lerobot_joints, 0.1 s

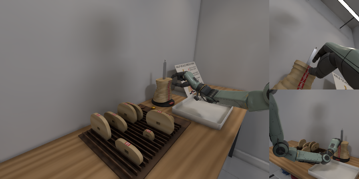R joints 48 0 74 135 -52 -132, 569 -299 197, 95 -18 -27, 26 -8 96, 12, tips 20 34 149, 20 78 150, 8 52 90, -13 49 80. Torso joints 741. Camera 285 552 416, 57 -76 -31, -81 -59 -2
{"j1.pos": 48.3, "j2.pos": 0.3, "j3.pos": 73.7, "j4.pos": 135.4, "j5.pos": -51.8, "j6.pos": -131.6, "grip.pos": 10, "thumb_x.pos": 19.5, "thumb_y.pos": 34.4, "thumb_z.pos": 148.7, "index_x.pos": 20.5, "index_y.pos": 77.8, "index_z.pos": 150.3, "middle_x.pos": 7.8, "middle_y.pos": 52.4, "middle_z.pos": 89.7, "ring_x.pos": -13.4, "ring_y.pos": 48.6, "ring_z.pos": 79.5, "t1.pos": 741.0}

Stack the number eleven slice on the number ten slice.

{"j1.pos": 48.3, "j2.pos": 0.2, "j3.pos": 74.1, "j4.pos": 134.8, "j5.pos": -51.7, "j6.pos": -131.2, "grip.pos": 10, "thumb_x.pos": 19.4, "thumb_y.pos": 34.3, "thumb_z.pos": 148.8, "index_x.pos": 20.1, "index_y.pos": 77.8, "index_z.pos": 150.2, "middle_x.pos": 8.2, "middle_y.pos": 52.0, "middle_z.pos": 89.8, "ring_x.pos": -13.4, "ring_y.pos": 48.3, "ring_z.pos": 79.3, "t1.pos": 741.0}
